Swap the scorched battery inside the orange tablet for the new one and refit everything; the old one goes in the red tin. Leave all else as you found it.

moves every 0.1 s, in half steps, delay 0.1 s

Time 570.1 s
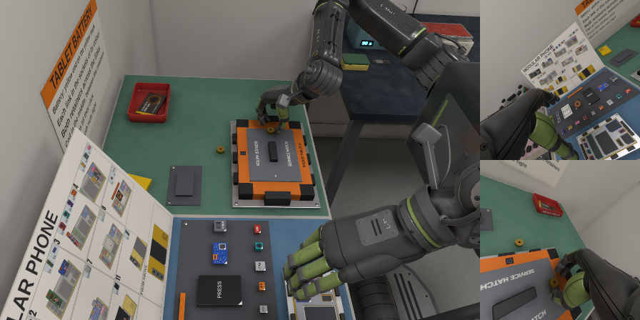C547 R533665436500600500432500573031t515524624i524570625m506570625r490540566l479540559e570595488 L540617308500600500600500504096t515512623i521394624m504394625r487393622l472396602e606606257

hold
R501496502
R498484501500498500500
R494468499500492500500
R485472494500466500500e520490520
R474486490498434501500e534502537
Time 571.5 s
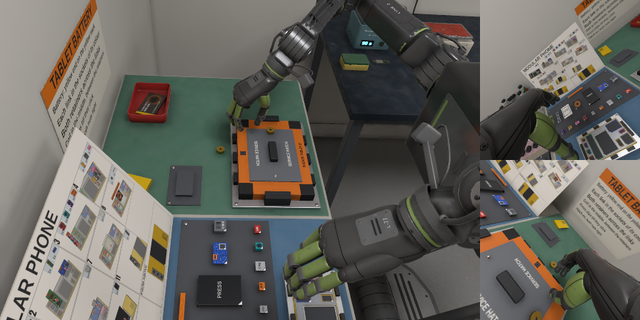C547 R515660430501600501412501453031t515524624i524570625m506570625r490540566l479540559e582601502 L540617308500600500600500504096t515512623i521394624m504394625r487393622l472396602e606606257

R467496490500428503500e473534488
R467496490500426503500e457556477
R467500487500422500500e446560463
R469506489500416500500e441544447
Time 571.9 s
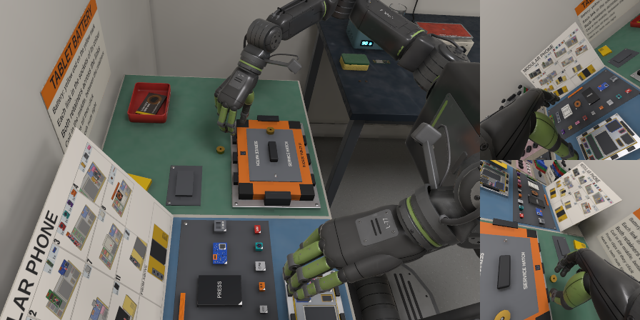C547 R507659427501600500450501413031t515524624i524570625m506570625r490540566l479540559e573611496 L540617308500600500600500504096t515512623i521394624m504394625r487393622l472396602e606606257

R471510489498414501500e436530431
R477526490500438503500
R484548492500468503500
R492552499
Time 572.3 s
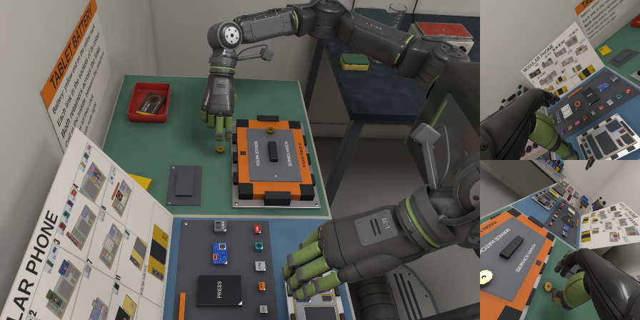C547 R501664424500600500500500400031t515524624i524570625m506570625r490540566l479540559e562618485 L540617308500600500600500504096t515512623i521394624m504394625r487393622l472396602e606606257

R497542502
R501522504501500502500
hold
R503498500
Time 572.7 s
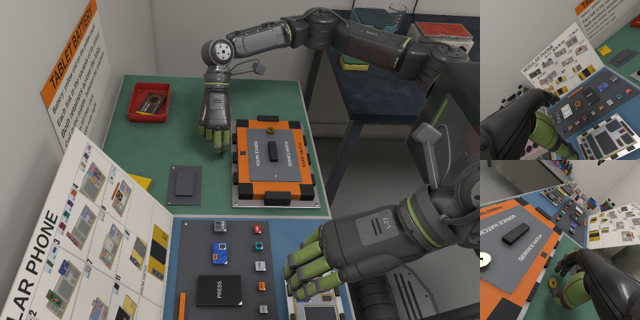C547 R500672424500600500503500400031t515524624i524570625m506570625r490540566l479540559e562621484 L540617308500600500600500504096t515512623i521394624m504394625r487393622l472396602e606606257

hold
hold
hold
R501498502
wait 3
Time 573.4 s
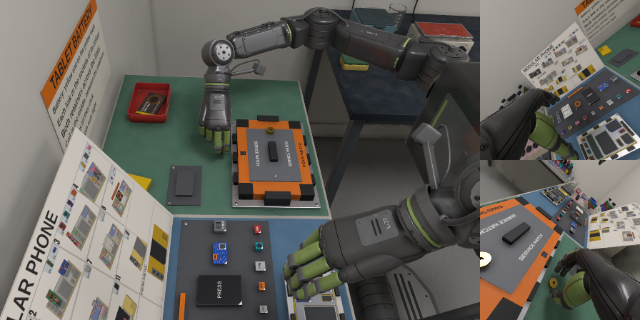C547 R500672424500600500503500400031t515524624i524570625m506570625r490540566l479540559e562621484 L540617308500600500600500504096t515512623i521394624m504394625r487393622l472396602e606606257

hold
hold
R502498499
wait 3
R501506502
R498516501
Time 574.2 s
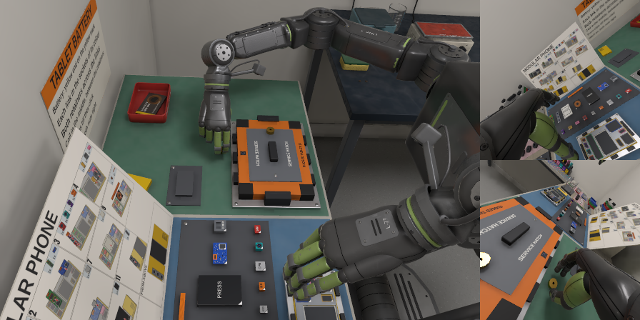C547 R500672424500600500503500400031t515524624i524570625m506570625r490540566l479540559e562621484 L540617308500600500600500504096t515512623i521394624m504394625r487393622l472396602e606606257

R500520500
R503516500
R503510500
R501504502
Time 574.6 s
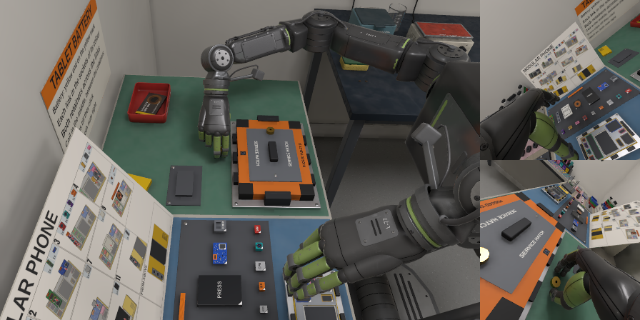C547 R500677424500600500503500400031t515524624i524570625m506570625r490540566l479540559e562623483 L540617308500600500600500504096t515512623i521394624m504394625r487393622l472396602e606606257

hold
hold
Rt500504500i500495500m500495500
hold
Rt500504500i500495500m500495500
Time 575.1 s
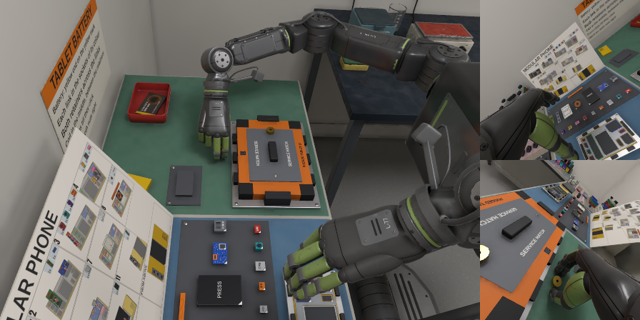C547 R500677424500600500503500400027t515525624i524568626m506567625r490540566l479540559e562623483 L540617308500600500600500504096t515512623i521394624m504394625r487393622l472396602e606606257

Rt500503500i500494500m500495500
Rt500503500i500495500m500495500
Rt499503500i500494500m500495500
Rt499504500i500494500m500495500
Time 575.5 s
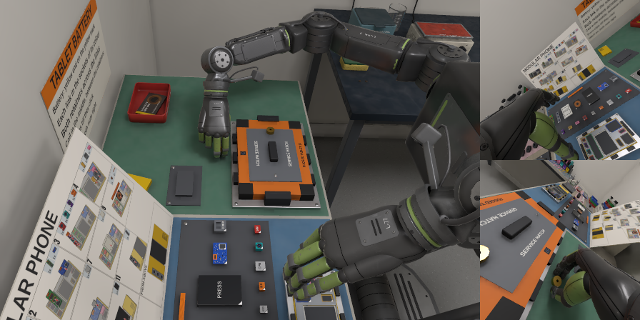C547 R500677424500600500503500400017t516529624i524561626m506561625r490540566l479540559e562623483 L540617308500600500600500504096t515512623i521394624m504394625r487393622l472396602e606606257

Rt500499500i500494500m501500500
Rt501504499i499498499m500498499
R503500500t502510497i499498498m500496498r500501498l500500498
Rt502511497r500500497
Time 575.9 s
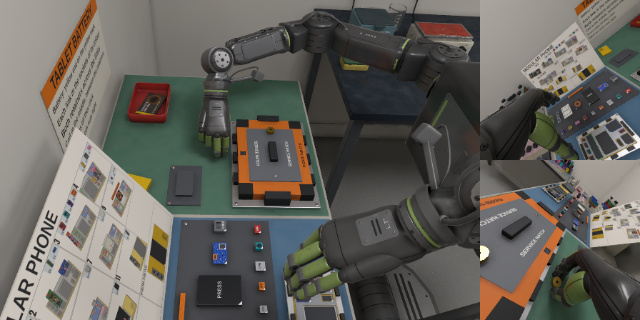C547 R500677424500600500503500400016t515528624i524558626m506560625r490540566l479540559e562623483 L540617308500600500600500504096t515512623i521394624m504394625r487393622l472396602e606606257

Rt501508498m500497499r500500497l501500497
Rt501508498i499496499m500496498r500500497
Rr500500497l501501498
R501498502r500500497l500500498
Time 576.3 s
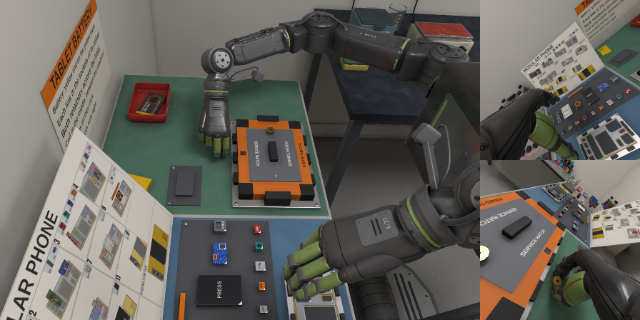C547 R500677424500600500503500400014t515530624i524559625m506559625r490540562l479540556e562623483 L540617308500600500600500504096t515512623i521394624m504394625r487393622l472396602e606606257

Rt501509498r500500497l500500498
R501494502i499495498l500500498
R503474500r500501497l500501498
R503450500l500501498e498474501
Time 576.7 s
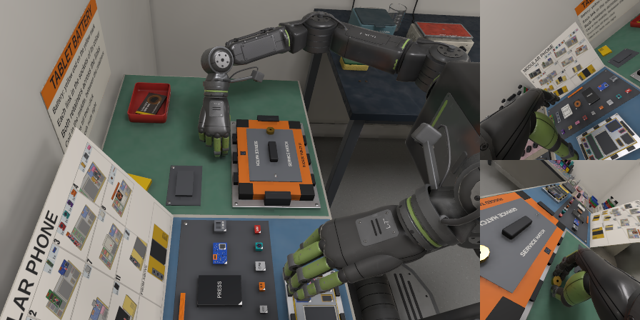C547 R500676424500600500503500400014t515530624i524559625m506559625r490540559l479540554e562623483 L540617308500600500600500504096t515512623i521394624m504394625r487393622l472396602e606606257

R506426498t501510497l500501498e501460502
R514418492499490498500r500501499
R527442482499456498500m500495498l500501499
R538472471500424500500t501510497r500501499
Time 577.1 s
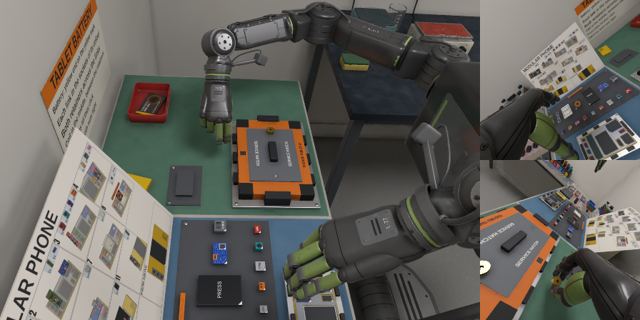C547 R502661423500600500510500401014t515531624i524559625m506559625r490541557l478541551e560616481 L541617308500600500600500504096t515512623i521394624m504394625r487393622l472396602e606606257

R547490463500408500500t501511497i498494498r499501499e465494431
R551496461500406500500r499501499
R555498460500406500500r500501499
R558498460500404500500i499494498
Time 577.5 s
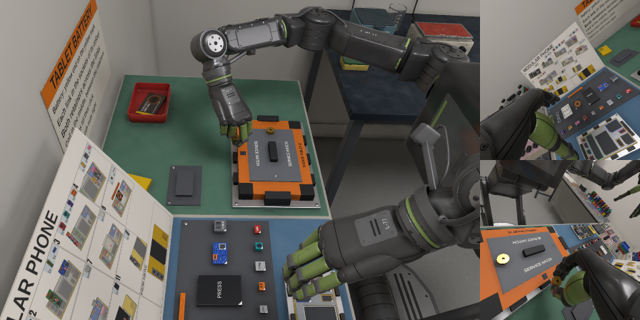C547 R512659414500600500571500429014t515531624i523559625m507559625r490542556l478542551e554616467 L540617308500600500600500504096t515512623i521394624m504394625r487393622l472396602e606606257

R555498460500406500500e480492432
R553498461500406500500e487466434
R553498461500406500500e493444435
R553500461500406500500e498450438
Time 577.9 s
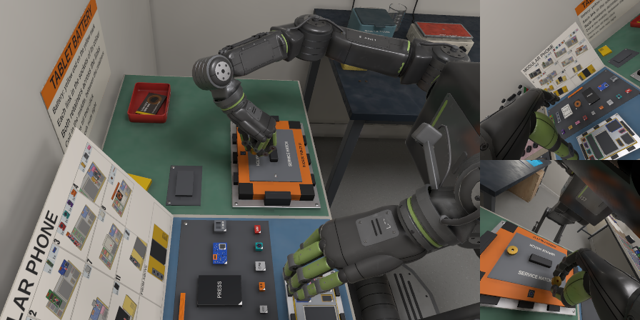C547 R524659405500600500600500494014t515531624i524559625m507559625r490543556l478542551e551609453 L540617308500600500600500504096t515512623i521394624m504394625r487393622l472396602e606606257

R550504464500410500500e498472446
R544512471500422500500e501478456
R526522485500454500500e501488472
R511530494e499504486
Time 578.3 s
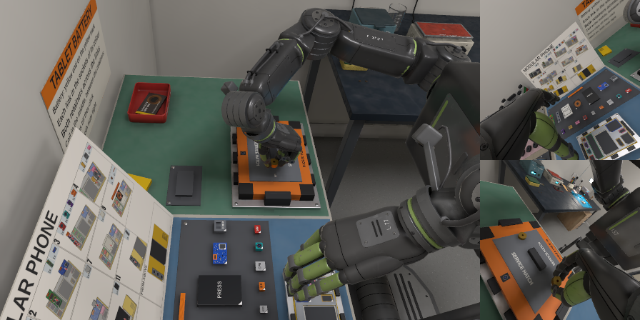C547 R533661398499600500584500553014t515531624i524559625m507559625r490543556l478542551e551603444 L541617307500600500600500504096t515512623i521394624m504394625r487393622l472396602e606606257

R504522499e498510494
Re499506498
hold
hold
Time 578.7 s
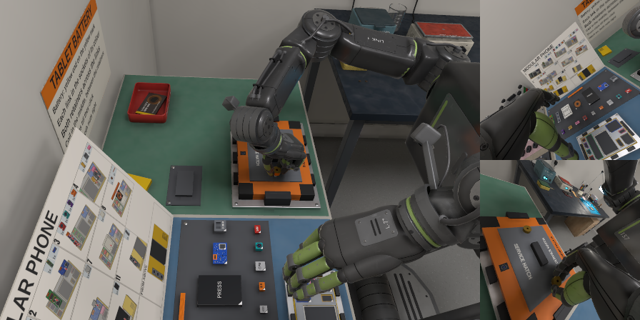C547 R534665397500600500583500555014t515531624i524559625m507559625r490543556l478542551e550605443 L540617308500600500600500504096t515512623i521394624m504394625r487393622l472396602e606606257

hold
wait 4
R502498503
R501500504
R501502504
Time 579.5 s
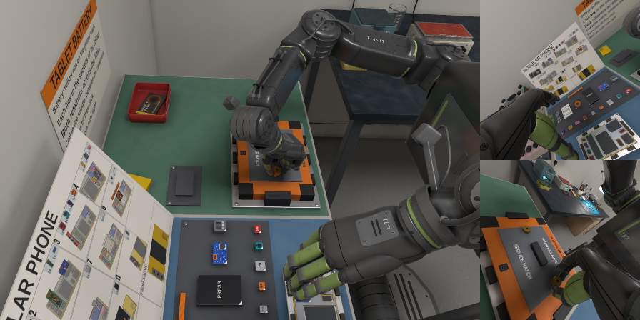C547 R534665397500600500584500555014t515531624i524559625m507559625r490543556l478542551e550605444 L540617308500600500600500504096t515512623i521394624m504394625r487393622l472396602e606606257

R501502504
R502500503
hold
hold
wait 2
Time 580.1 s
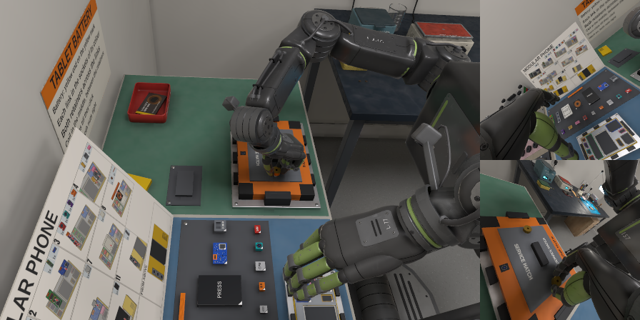C547 R534666398500600500584500555014t515531624i524559625m507559625r490543556l478542551e550605444 L540617308500600500600500504096t515512623i521394624m504394625r487393622l472396602e606606257

R501500502
R504502502
R504504502
R501504502
R501504502
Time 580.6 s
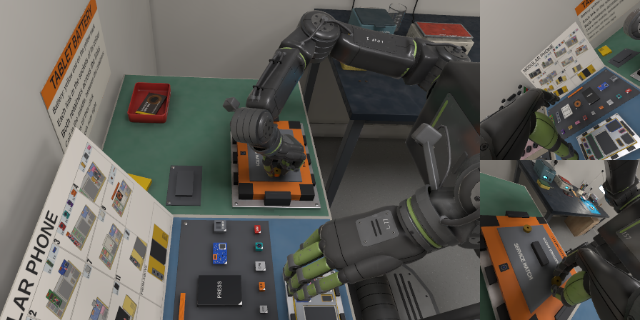C547 R534667398500600500584500555014t515531624i524559625m507559625r490543556l478542551e550606444 L540617308500600500600500504096t515512623i521394624m504394625r487393622l472396602e606606257

R501504502
R502504503
R504504502
hold
hold
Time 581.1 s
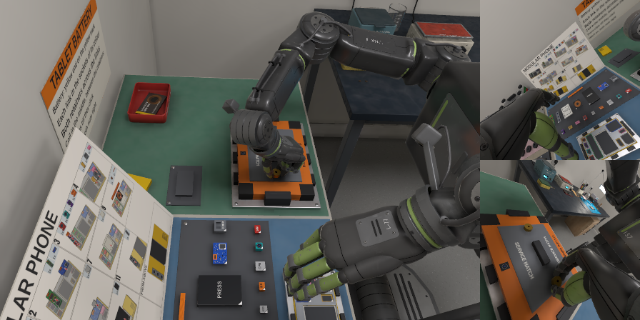C547 R534668398500600500584500555014t515530624i524559625m506559625r490543556l478542551e550606444 L540617308500600500600500504096t515512623i521394624m504394625r487393622l472396602e606606257

R501502502499518498500t501514496i499494498m499494498
R501502502499542498500t501518495i499492498m499492497
R501502502500574500500t501518494e503508536
R503502500500602500500t502518494i498491497e507502558
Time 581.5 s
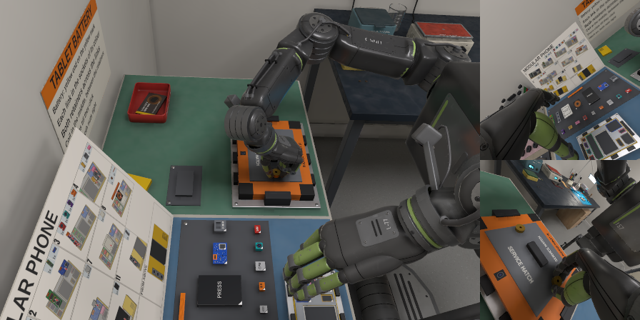C547 R534668398500600500596500526012t514531624i524559625m506558625r490543556l478542551e550608448 L540617308500600500600500504096t515512623i521394624m504394625r487393622l472396602e606606257

R501502502500614500500t503518494
R501502502500618500500e520498591
R501502502500618500500
R501502502497618500500e538480595
